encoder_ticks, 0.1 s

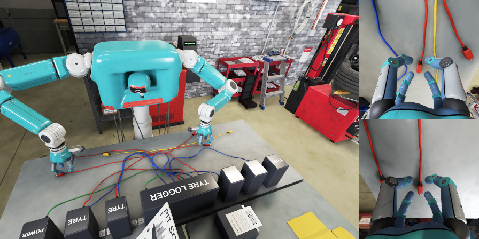R joints 31 85 -70 125 60 -63 101, 274 -416 865, 0 -7 -100, 70 -71 5, 36, tips 0 -25 123, 25 0 123, 0 25 123, -24 0 123. L joints 18 57 -44 126 49 -94 97, 299 307 866, 1 7 -100, -78 -62 -5, 37, tips 0 25 124, 25 0 123, 0 -25 123, -25 0 123. Torso joints 544. Base. Camera 960 -128 1591, -74 30 -60, 34 94 6
2404,3020,1257,3473,2734,1333,3197,36,0,-25,123,25,0,123,0,25,123,-24,0,123,2254,2693,1548,3482,2604,980,3151,37,0,25,124,25,0,123,0,-25,123,-25,0,123,544,0,0,2048

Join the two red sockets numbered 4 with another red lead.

2395,3015,1252,3444,2733,1353,3172,36,0,-26,123,25,0,123,0,25,123,-25,0,123,2250,2703,1536,3474,2598,1004,3103,37,0,25,124,25,0,123,0,-25,123,-25,0,123,544,0,0,2048
